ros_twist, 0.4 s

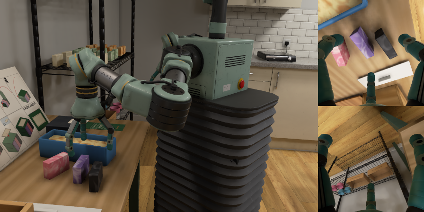R 346 -60 921, 8 6 -99, 36 93 9, 142, tips 0 -82 147, 71 41 147, -71 41 147. L 86 545 892, 0 0 -100, -77 -64 0, 110, tips 0 63 147, 54 -32 147, -55 -31 147. Base. Camera -595 983 1258, 65 -70 -29, -73 -69 4

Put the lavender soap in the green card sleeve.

right_twist: {linear: {x: 0.000, y: 0.000, z: 0.000}, angular: {x: 0.00, y: 0.00, z: 0.00}}
right_gripper: {position: 0.142}
right_thumb: {thumb_x: 0.000, thumb_y: 0.000, thumb_z: 0.000}
right_index: {index_x: 0.000, index_y: 0.000, index_z: 0.000}
right_middle: {middle_x: 0.000, middle_y: 0.000, middle_z: 0.000}
left_twist: {linear: {x: -0.004, y: -0.002, z: -0.119}, angular: {x: 0.00, y: 0.01, z: 0.02}}
left_gripper: {position: 0.110}
left_thumb: {thumb_x: 0.000, thumb_y: 0.000, thumb_z: 0.000}
left_index: {index_x: 0.000, index_y: 0.000, index_z: 0.000}
left_middle: {middle_x: 0.000, middle_y: 0.000, middle_z: 0.000}
cmd_vel: {linear: {x: 0.000, y: 0.000}, angular: {z: 0.000}}
